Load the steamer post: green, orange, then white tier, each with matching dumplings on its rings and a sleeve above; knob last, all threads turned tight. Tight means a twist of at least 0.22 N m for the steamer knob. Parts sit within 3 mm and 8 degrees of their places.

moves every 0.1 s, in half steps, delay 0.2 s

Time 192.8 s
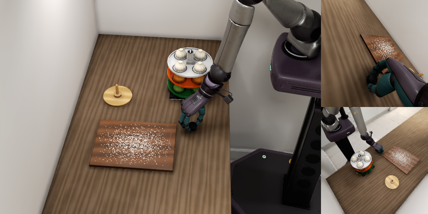C545 R531819550499600500412500453028t515525624i524569626m506568625r490540563l479539557e572681565

R498452527500516500500r500500497l500500498
R496430545500526500500t501510498i499494499l500500498
R496408561500536500500t501511498r500501497l500501498
R496394568500540500500l500501498
R498388569500542500500t501512497m500494498
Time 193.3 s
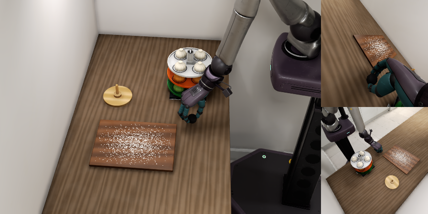C545 R531810555500600500407500463028t515525624i524569626m506568625r491540559l479540553e576675568

R502386569500544500500t501513497i499493498m500493498r499501499l500501499
R504386570500544500500l500501499
R507386572500544500500r499501499
R509392578500544500500r500501499
R510398583500544500500
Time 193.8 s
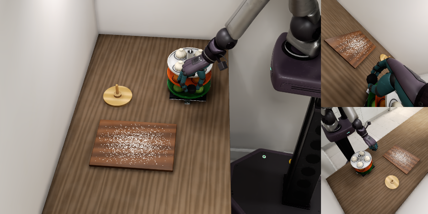C545 R530785571499600500400499495028t515525624i523568625m506568626r490541557l478542551e599659575

R509414597500544500500e584486493
R506430609500544500500
R500456619503544499500
R495478616503540499500
R492496594503528499500
